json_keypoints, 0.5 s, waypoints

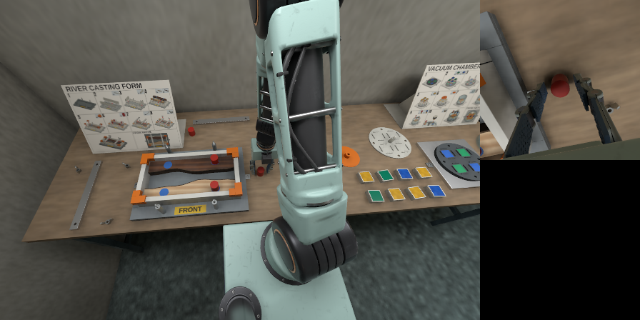R 356 8 876, 0 -1 -100, 0 -100 1, 52. Base. Head -5 58. Camera -11 129 1553, 53 -5 -85, -9 -100 0
{"arm": {"points": [355.9, 8.7, 996.5, 356.2, 44.1, 876.2, 355.9, -28.4, 876.7]}, "base": [0.0, 0.0, 0.000], "head": [-0.086, 1.011]}

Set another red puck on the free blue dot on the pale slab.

{"arm": {"points": [354.7, 7.6, 996.3, 356.1, 19.7, 876.4, 356.0, -4.0, 876.3]}, "base": [-0.4, -0.2, 0.000], "head": [-0.072, 1.008]}
